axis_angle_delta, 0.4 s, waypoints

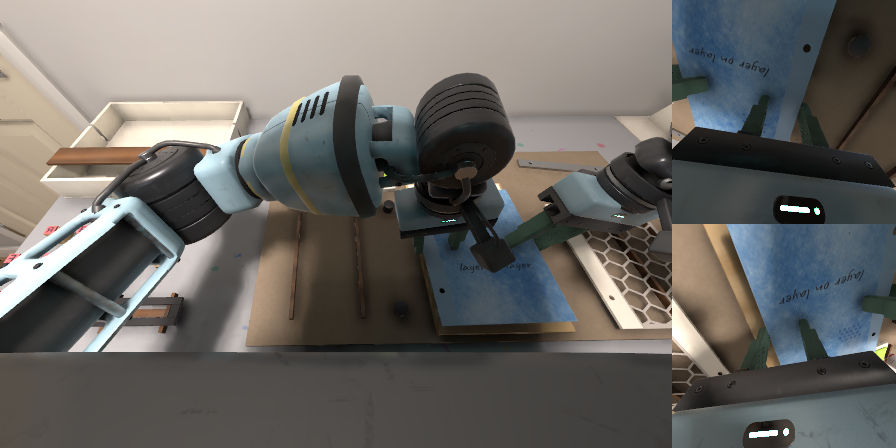R 393 -304 64, 0 25 -97, -1 97 25, 42. L 387 -157 65, 1 -25 -97, -2 97 -25, 41. Base. Head 0 57. Camera 208 -1 397, 54 0 -84, 0 -100 0

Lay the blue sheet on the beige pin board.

right position: 0.0 -1.8 0.1; rotation: 1.00 0.04 0.04 0.1; gripper: 4.1
left position: 0.0 -2.0 0.1; rotation: -0.96 -0.28 -0.06 0.7; gripper: 4.1
base: 0.0 0.0 0.0
